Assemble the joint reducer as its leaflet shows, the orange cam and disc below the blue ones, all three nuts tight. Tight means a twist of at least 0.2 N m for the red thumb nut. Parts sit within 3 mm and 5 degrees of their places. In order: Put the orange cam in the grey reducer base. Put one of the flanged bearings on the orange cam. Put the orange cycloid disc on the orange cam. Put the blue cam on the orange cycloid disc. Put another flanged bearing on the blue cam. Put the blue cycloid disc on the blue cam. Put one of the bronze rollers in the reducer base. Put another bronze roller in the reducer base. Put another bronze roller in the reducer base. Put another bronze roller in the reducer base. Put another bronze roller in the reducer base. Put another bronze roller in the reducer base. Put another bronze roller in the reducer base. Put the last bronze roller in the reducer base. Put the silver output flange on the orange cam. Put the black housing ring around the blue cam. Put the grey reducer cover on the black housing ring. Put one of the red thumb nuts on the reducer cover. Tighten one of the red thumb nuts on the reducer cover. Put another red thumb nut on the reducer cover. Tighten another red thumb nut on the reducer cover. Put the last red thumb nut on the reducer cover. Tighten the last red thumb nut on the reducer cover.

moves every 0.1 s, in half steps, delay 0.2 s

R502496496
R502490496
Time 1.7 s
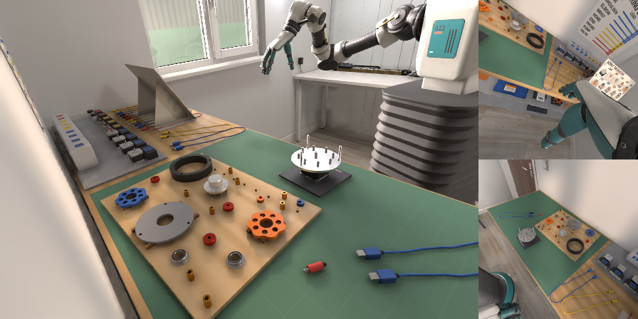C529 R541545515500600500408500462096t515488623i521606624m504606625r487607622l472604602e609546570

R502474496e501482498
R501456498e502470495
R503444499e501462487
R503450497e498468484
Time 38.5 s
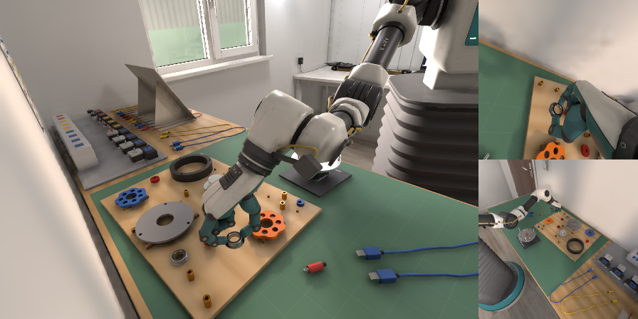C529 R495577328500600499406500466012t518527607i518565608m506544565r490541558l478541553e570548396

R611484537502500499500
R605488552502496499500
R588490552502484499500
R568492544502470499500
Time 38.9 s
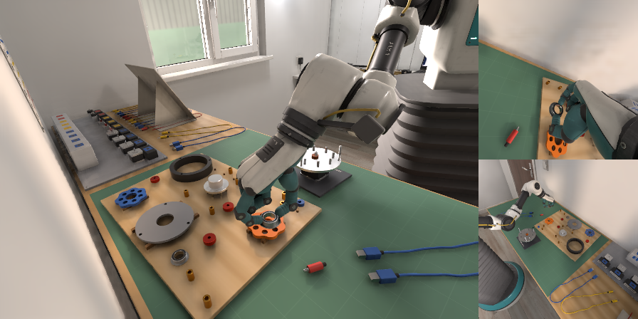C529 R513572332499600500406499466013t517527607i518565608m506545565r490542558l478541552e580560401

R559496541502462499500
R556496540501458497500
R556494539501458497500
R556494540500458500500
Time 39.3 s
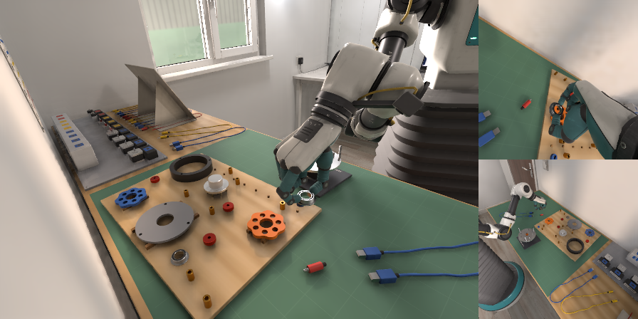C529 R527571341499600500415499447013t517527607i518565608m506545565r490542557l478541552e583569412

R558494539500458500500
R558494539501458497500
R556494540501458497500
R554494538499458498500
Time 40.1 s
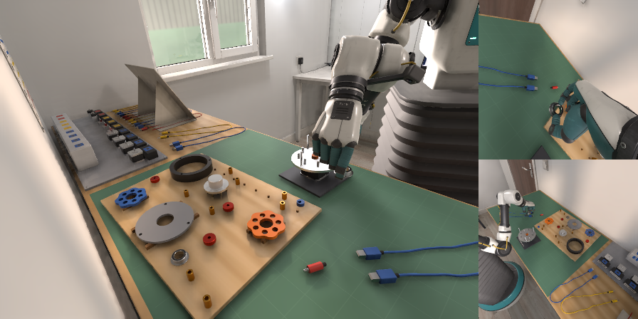C529 R549570357499600500460500408013t517527607i518565608m506545565r490542557l478541552e577574437

R504498499
hold
hold
hold
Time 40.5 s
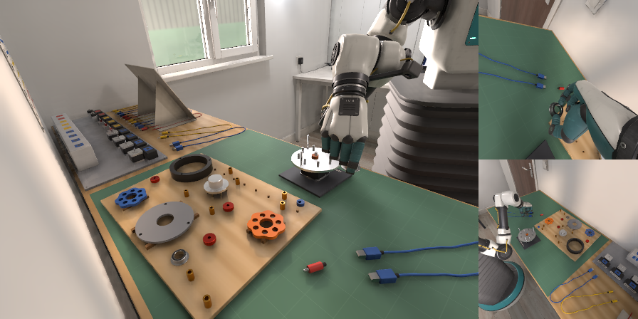C529 R551570358500600501463501407013t517527607i518565608m506545565r490542557l478541552e576573438

hold
R502498499
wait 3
B496499496
B484497483
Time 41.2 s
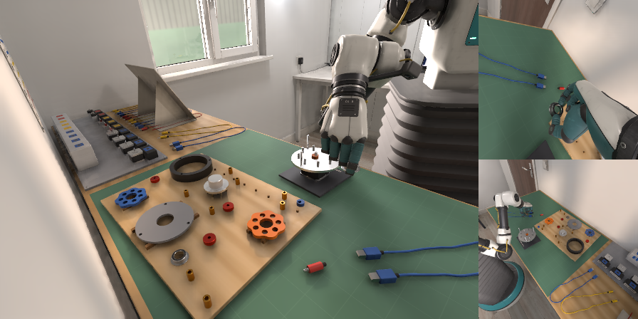C529 R551570358500600501463501407013t517527607i518565608m506545565r490542557l478541552e575573439

B468496468
B457495457
B455494455
R503496503498500501500 B461494461
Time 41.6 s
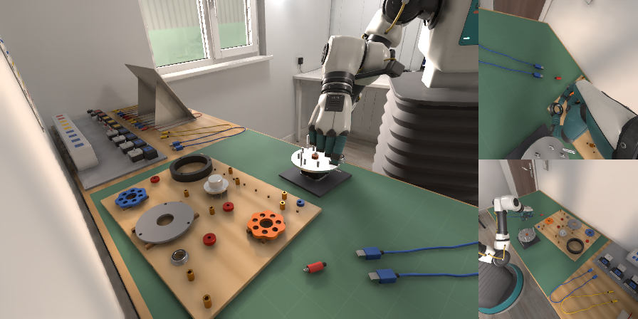C529 R547570385500600500454501411013t517527607i518565608m506545565r490542557l478541552e578573459

B475496475
hold
hold
hold
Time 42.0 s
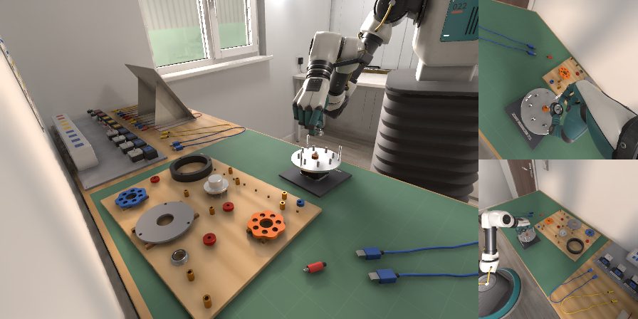C529 R546570401500600500448500414013t517527607i518565608m506545565r490542557l478541552e584573475

hold
hold
hold
R505496502
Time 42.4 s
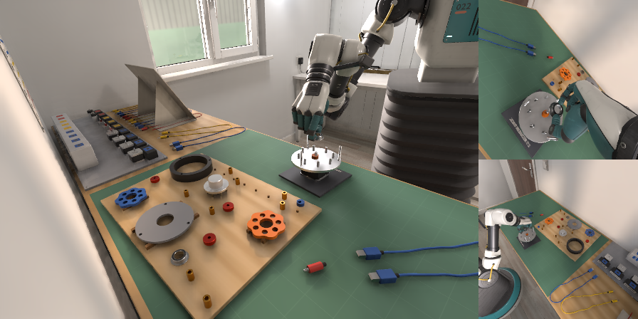C529 R546570400500600500448500414013t517527607i518565608m506545565r490542557l478541552e583573476

hold
hold
hold
hold
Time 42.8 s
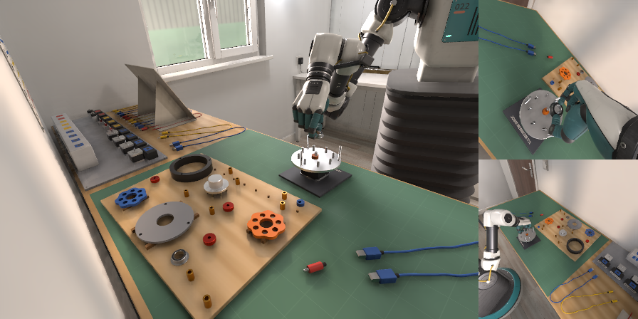C529 R546570400500600500448500414013t517527607i518565608m506545565r490542557l478541552e584573475

R505504497
R505512493
R505510493
hold
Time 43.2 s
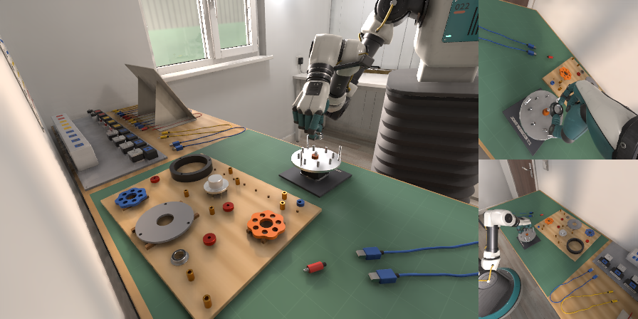C529 R546572399500600500448500414013t517527607i518565608m506545565r490542557l478541552e585574474

hold
hold
hold
hold
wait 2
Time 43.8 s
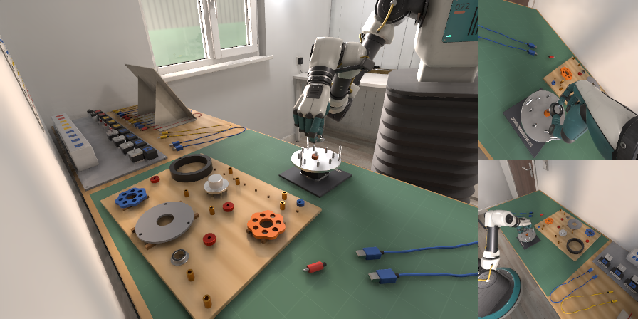C529 R546572399500600500448500414013t517527607i518565608m506545565r490542557l478541552e586575474

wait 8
R499514498
R495532496
R497538495
R501532497
R502526499
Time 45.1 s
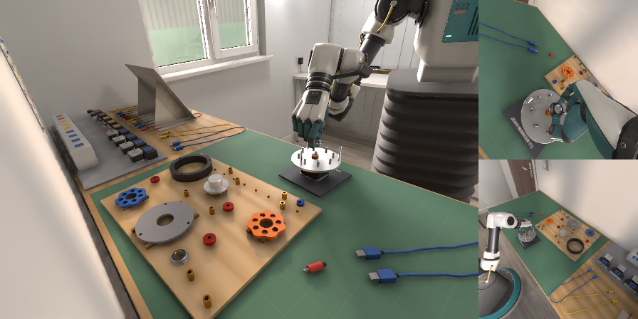C529 R545578398500600500449500414013t517527607i518565608m506545565r490542557l478541552e588576475

R503518501
R502508499
hold
hold
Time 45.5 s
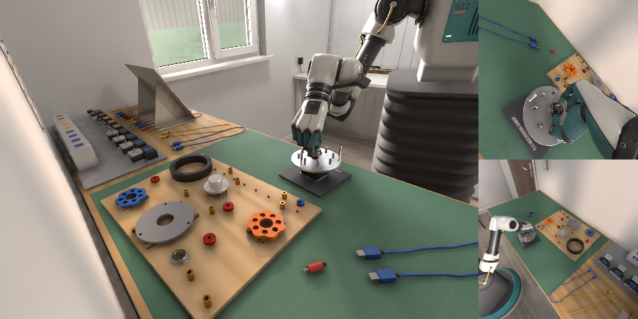C529 R545582398500600500449500414013t517527607i518565608m506545565r490542557l478541552e590577477

hold
R503498501
R503500501
R502502499
hold
R504500498
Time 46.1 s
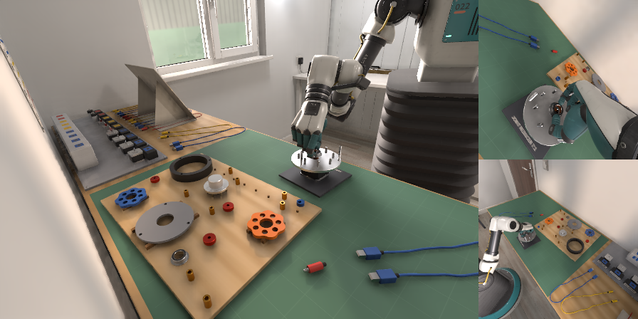C529 R545583398500600500448500414013t517527607i518565608m506545565r490542557l478541552e591577477

R503500501
R503502501
R503502501
R502506499
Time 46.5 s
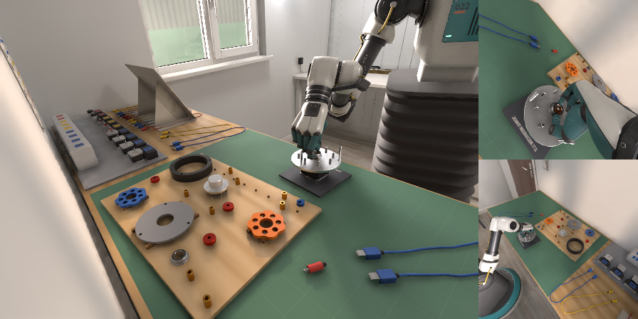C529 R545583398500600500449500414013t517528606i518565608m506545565r490542557l478541552e591577477

R502496499
hold
hold
hold
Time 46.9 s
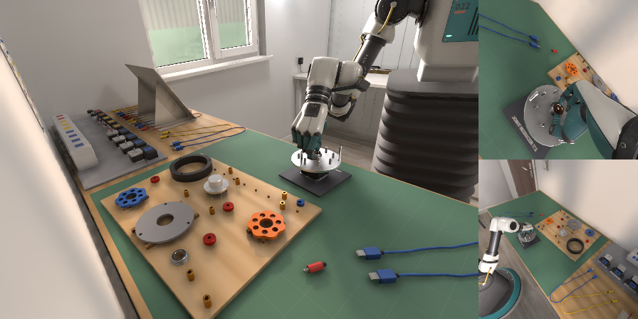C529 R545583398500600500448500414013t517528606i518565608m506545565r490542557l478541552e591577477

hold
hold
hold
R503496501
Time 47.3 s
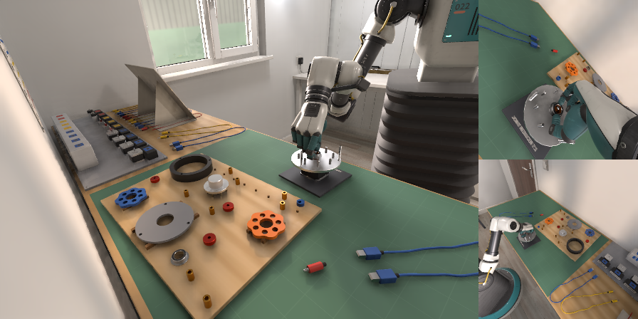C529 R545583398500600500448500414013t517528607i518565608m506545565r490542557l478541552e591577477

R503494501
hold
R500496500
R500500500
hold
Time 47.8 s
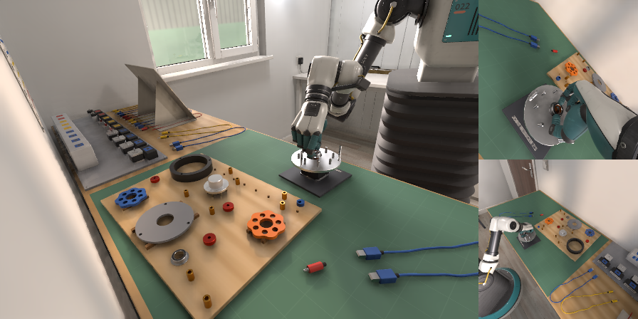C529 R545583398500600500448500414013t517528607i518565608m506545565r490542557l478541552e590577477

R504500498
R504502498
R502504499
R502504499
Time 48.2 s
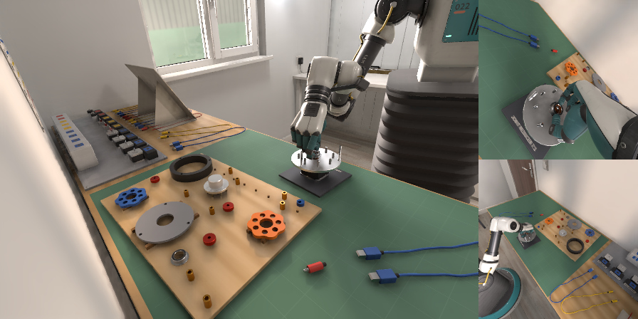C529 R545583398500600500448500414013t517528606i518565608m506545565r490542557l478541552e591577477

R502496499
hold
hold
hold
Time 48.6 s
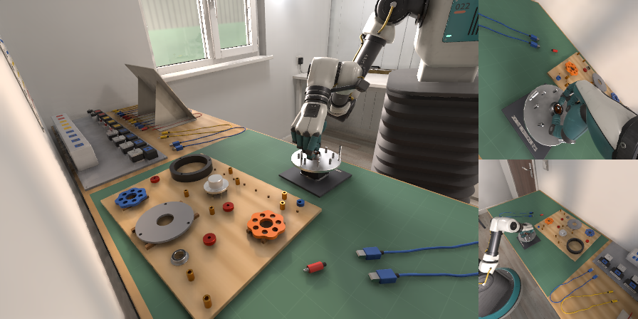C529 R545584398500600500448500414013t517528607i518565608m506545565r490542557l478541552e591577477

hold
hold
R502498499
hold
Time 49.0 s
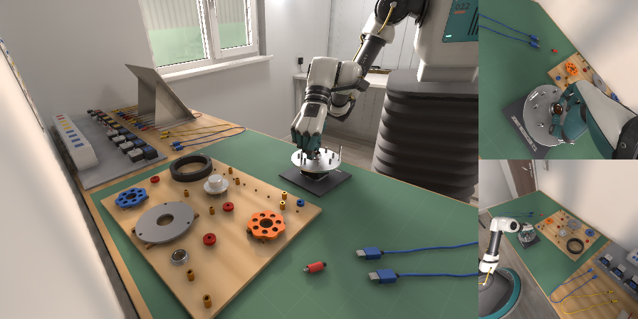C529 R545583398500600500448500414013t517527607i518565608m506545565r490542557l478541552e591577477

R501498497
R503498496
hold
R504498498t499503498i500496499r500501500
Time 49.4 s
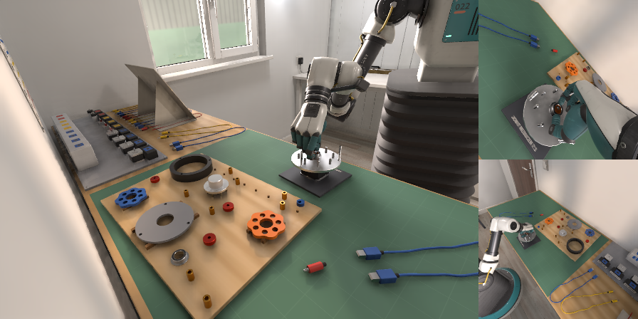C529 R545584398500600500448500414013t517527607i518565608m506545565r490542557l478541552e591577477

R504496500
R505496502
R504498503
R502498504
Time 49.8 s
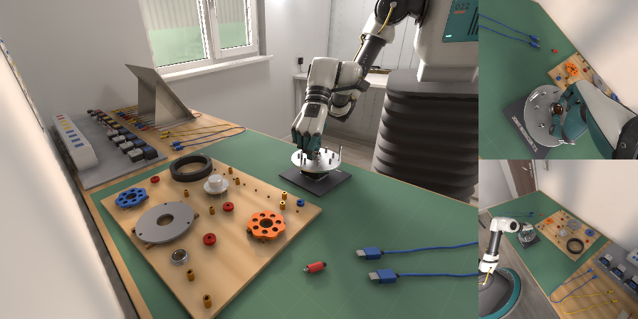C529 R545584398500600500449500414013t517528607i517565609m506545565r490542558l478541552e591577477

R499496503
R498496501
hold
R499498498
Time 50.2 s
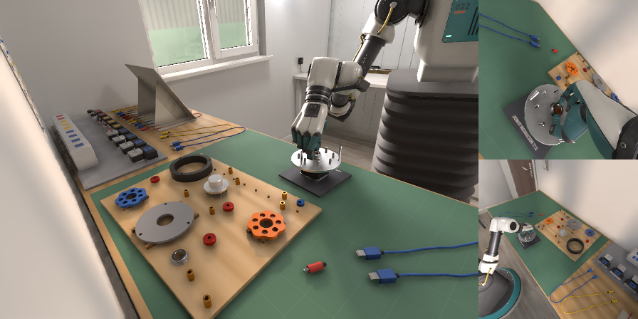C529 R545584398500600500448500414012t517528606i517566609m506545565r490542558l478541552e591577478

hold
R500496496
R503496496
R504498498
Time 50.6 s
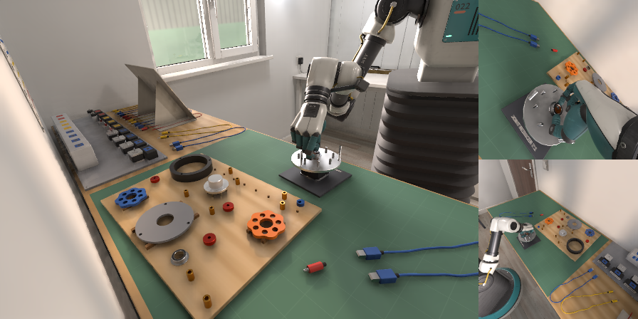C529 R545584398500600500448500414012t517528606i517565609m506545565r490542558l478541552e590577478

R504498500t500503499i501494497
hold
hold
hold
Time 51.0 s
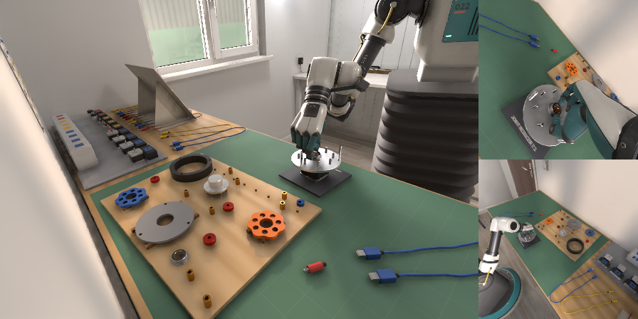C529 R545583398500600500448500414012t517528607i517565609m506545565r490542558l478541552e591577477

R504500500
hold
R502502499
R502504499
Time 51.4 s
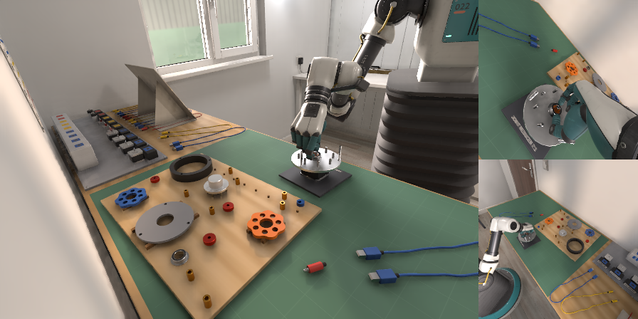C529 R545584398500600500448500414012t517528607i517565608m506545565r490542558l478541552e591577477

R502496499
hold
hold
hold
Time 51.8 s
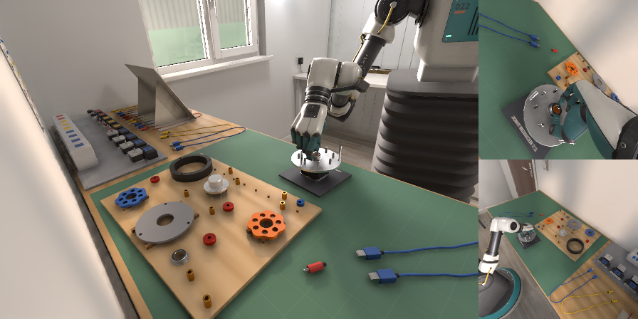C529 R545584398500600500448500414012t517528607i517564608m506545565r490542558l478541552e591577477

hold
hold
Ri501495499
R503498501t500502499i500498499
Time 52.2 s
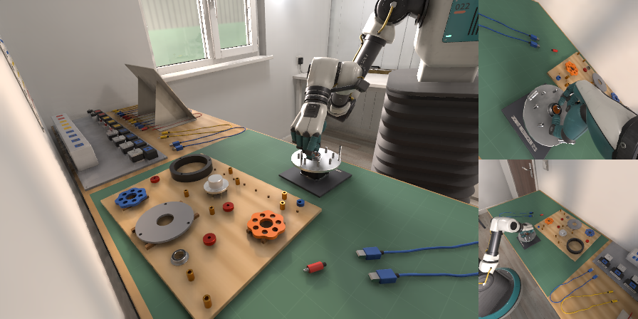C529 R545584398500600500448500414012t517528607i517564608m506545565r490542558l478541552e591577477

Rt500499500i500501500
Rt500497500i500503499
Rt499495500i499505500
Rt499492502i499507500m500499503r500500502l500500502
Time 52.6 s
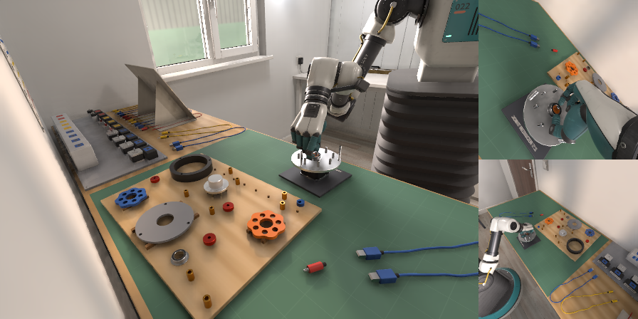C529 R545584398500600500448500414013t517527607i517565608m506545565r490542558l478541552e591577478

Rt499493501m500499506r500500504l500499504
Rt499495500m500500506
Rt499497498m500500506r500498506l500500503
R504496498t499499498m500500504r500498504l500500502
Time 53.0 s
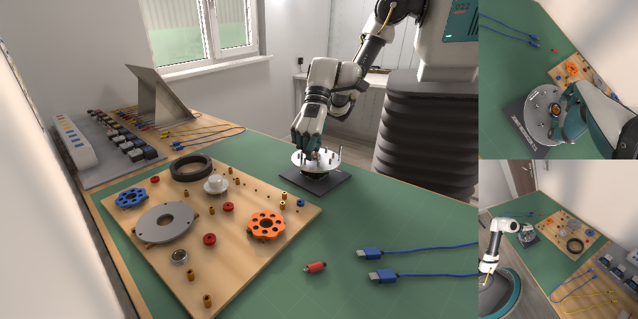C529 R545584398500600500448500414024t517519608i517572608m506544570r490542561l478540556e591577478

Rr500498503
R502482499t500501499r500500502l500500501
R503466501t501503500m500500501l501500501
R502446499
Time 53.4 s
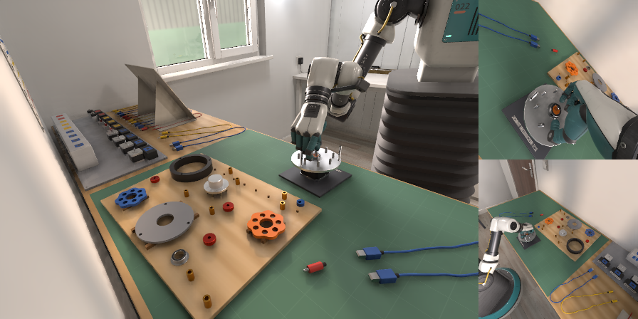C529 R545584398500600500448500414025t516518606i516572608m506544574r490540565l478540558e590577477

R502434499
R502428499t500501500l500499501
R503434501
R504452500
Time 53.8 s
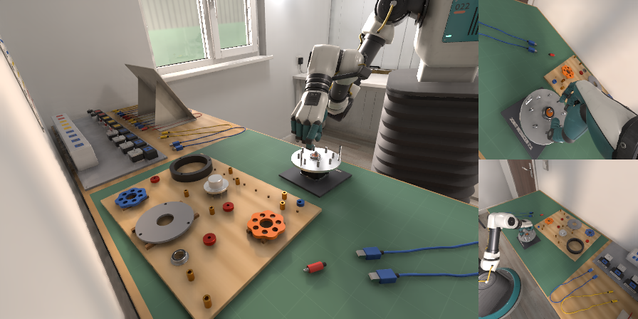C529 R545571398500600500448500414022t517521606i516572608m506544574r490540566l479540559e584574473

hold
R504494498
hold
R502496499
